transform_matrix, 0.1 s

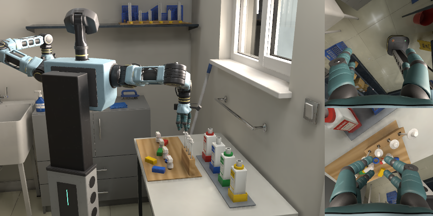R 251 -458 228, -1 0 -100, -100 3 1, 22, tips 19 -19 131, 19 19 131, -19 19 131, -19 -19 131. L 341 410 436, 0 0 -100, 0 -100 0, 112, tips 19 66 131, 19 -66 131, -19 -66 131, -19 66 131. Base. Camera -1424 -888 840, 91 30 -28, 31 -95 0
right matrix: -0.028 -1.000 -0.005 0.251 -1.000 0.028 0.002 -0.458 -0.002 0.005 -1.000 0.228; gripper: 0.022; thumb: 0.019 -0.019 0.131; index: 0.019 0.019 0.131; middle: -0.019 0.019 0.131; ring: -0.019 -0.019 0.131
left matrix: 1.000 0.000 -0.002 0.341 0.000 -1.000 0.000 0.410 -0.002 0.000 -1.000 0.436; gripper: 0.112; thumb: 0.019 0.066 0.131; index: 0.019 -0.066 0.131; middle: -0.019 -0.066 0.131; ring: -0.019 0.066 0.131
base: 0.000 0.000 0.000

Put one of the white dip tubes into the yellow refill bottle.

right matrix: -0.028 -1.000 -0.005 0.251 -1.000 0.028 0.002 -0.458 -0.002 0.005 -1.000 0.222; gripper: 0.023
left matrix: 1.000 0.000 -0.001 0.341 0.000 -1.000 -0.001 0.410 -0.001 0.001 -1.000 0.436
